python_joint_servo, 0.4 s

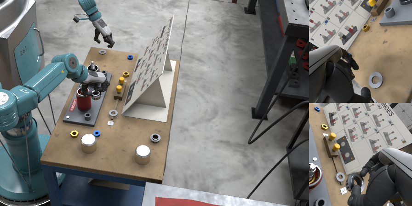R joints 99 53 -97 128 61 -57 48, 442 -127 155, 2 1 -100, 81 59 2, 14, tips 17 26 107, 18 65 108, 6 45 63. L joints 45 94 -74 131 43 -28 38, 356 341 33, 1 0 -100, -91 41 -1, 29, tips 16 -17 107, 16 -77 107, 6 -44 74. Torso joints 327. Base. Camera 729 -1095 1123, -4 71 -71, 99 14 8
right.servo_j([1.719, 0.921, -1.684, 2.232, 1.057, -1.002, 0.839])
right.gripper.move(0.014)
right.move_thumb(0.017, 0.026, 0.107)
right.move_index(0.018, 0.065, 0.108)
right.move_middle(0.006, 0.045, 0.063)
left.servo_j([0.786, 1.640, -1.286, 2.285, 0.745, -0.494, 0.658])
left.gripper.move(0.029)
left.move_thumb(0.016, -0.017, 0.107)
left.move_index(0.016, -0.077, 0.107)
left.move_middle(0.006, -0.044, 0.074)
torso.move(0.327)
base.move(0.000, 0.000, 0.000)

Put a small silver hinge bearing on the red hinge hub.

right.servo_j([1.765, 0.832, -1.663, 2.390, 1.092, -1.047, 0.887])
right.gripper.move(0.000)
right.move_thumb(0.018, 0.034, 0.103)
right.move_index(0.019, 0.056, 0.104)
left.servo_j([0.785, 1.635, -1.288, 2.282, 0.740, -0.495, 0.661])
left.gripper.move(0.028)
left.move_thumb(0.016, -0.016, 0.106)
left.move_middle(0.006, -0.044, 0.073)
torso.move(0.329)
